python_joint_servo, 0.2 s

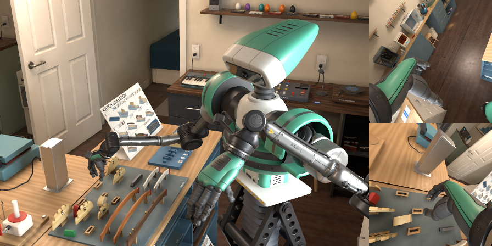R joints 9 35 2 92 0 -87 66, 452 -504 124, -1 -1 -100, 35 -94 1, 28, tips 15 25 125, 24 68 126, 7 68 125, -10 40 66, -22 39 59. L joints 50 88 -15 128 83 -94 46, 370 335 486, -1 0 -100, -99 -16 1, 96, tips 15 12 123, 21 -106 124, 4 -106 125, -12 -107 122, -28 -104 102. Torso joints 444. Base. Camera 772 1052 1074, -38 -82 -42, -91 42 -1
right.servo_j([0.154, 0.615, 0.029, 1.602, 0.004, -1.519, 1.156])
right.gripper.move(0.028)
right.move_thumb(0.015, 0.025, 0.125)
right.move_index(0.024, 0.068, 0.126)
right.move_middle(0.007, 0.068, 0.125)
right.move_ring(-0.010, 0.040, 0.066)
right.move_little(-0.022, 0.039, 0.059)
left.servo_j([0.875, 1.535, -0.267, 2.230, 1.448, -1.634, 0.796])
left.gripper.move(0.096)
left.move_thumb(0.015, 0.012, 0.123)
left.move_index(0.021, -0.106, 0.124)
left.move_middle(0.004, -0.106, 0.125)
left.move_ring(-0.012, -0.107, 0.122)
left.move_little(-0.028, -0.104, 0.102)
torso.move(0.444)
base.move(0.000, 0.000, 0.000)

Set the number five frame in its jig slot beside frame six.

right.servo_j([0.292, 0.573, -0.072, 1.489, 0.001, -1.446, 1.088])
left.servo_j([0.875, 1.535, -0.267, 2.230, 1.450, -1.633, 0.796])
